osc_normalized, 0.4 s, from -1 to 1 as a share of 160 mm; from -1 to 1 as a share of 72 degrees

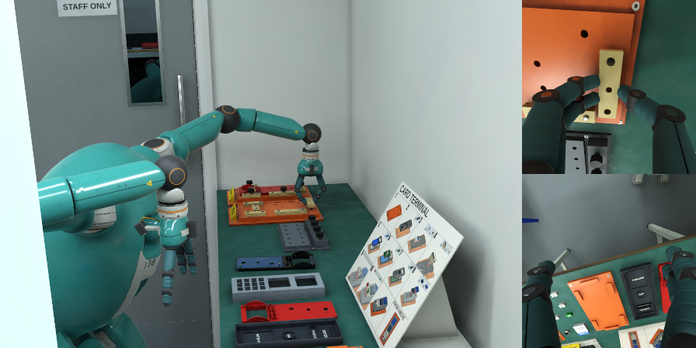R 326 -368 171, 0 1 -100, 0 100 1, 126, tips 0 -75 146, 12 74 147, -12 74 147. L 498 618 52, -3 0 -100, 97 24 -3, 19, tips 0 18 145, 12 -17 147, -12 -18 146. Base. Camera 726 -1563 720, -17 95 -25, 98 17 -4

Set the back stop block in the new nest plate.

[0.000, 0.000, 0.000, 0.000, 0.000, 0.000, -1.00, 0.000, 0.000, 0.000, 0.000, 0.000, 0.000, 0.000, 0.000, 0.000, -0.004, 0.000, -0.072, 0.000, 0.000, 0.000, 0.94, 0.000, 0.000, 0.000, 0.000, 0.000, 0.000, 0.000, 0.000, 0.000, 0.000, 0.000, 0.000]
